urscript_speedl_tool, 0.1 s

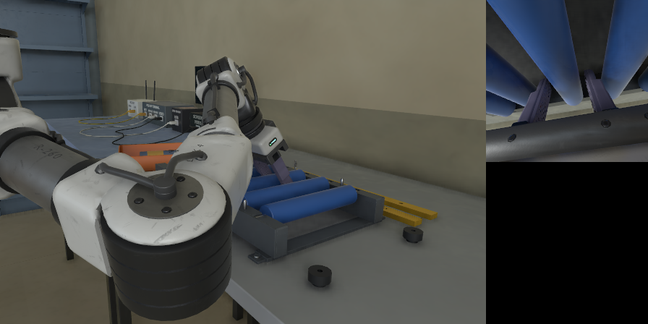R 70 196 665, 47 82 31, -57 2 82, 47. Base. Camera 1043, 0 24 97, 100 -2 0

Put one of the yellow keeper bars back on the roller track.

speedl(in_tool([-0.037, -0.001, -0.054, -0.03, -0.01, -0.03]), a=5)
rq_move(146)
set_base([0.000, 0.000, 0.00])
